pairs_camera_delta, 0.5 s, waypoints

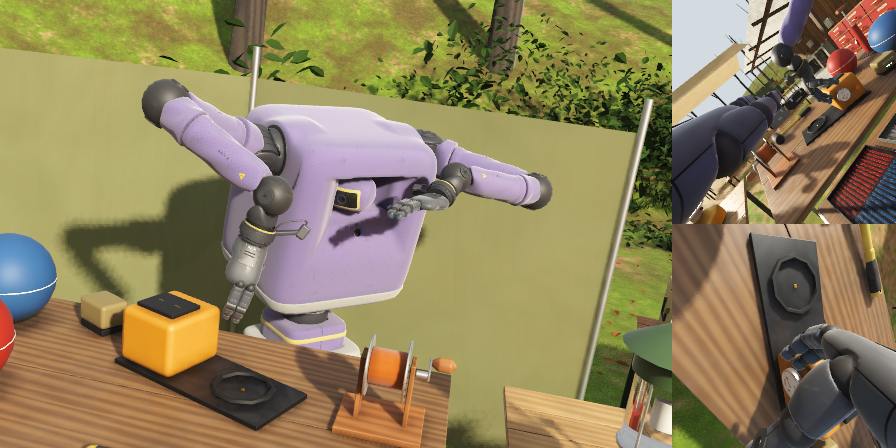R -179 128 1331, -36 58 73, -20 72 -67, 83, tips 17 -11 104, 26 92 107, 7 92 107. L 153 24 1534, -36 92 -14, 44 30 85, 26, tips 51 -88 63, 26 -130 84, 7 -130 84. Camera 617, 12 -96 -27

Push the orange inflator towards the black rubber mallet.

R: position x=-24 y=+7 z=-39 rotation rx=-0.4 ry=+0.1 rz=+0.5 thumb thumb_x=+0 thumb_y=-1 thumb_z=+0 index index_x=+0 index_y=+0 index_z=+0 middle middle_x=+0 middle_y=+7 middle_z=-2 | L: position x=+0 y=+0 z=+0 rotation rx=+0.0 ry=+0.0 rz=+0.0 grip=-1 thumb thumb_x=+0 thumb_y=+0 thumb_z=+0 index index_x=+0 index_y=+0 index_z=+0 middle middle_x=+0 middle_y=+0 middle_z=+0
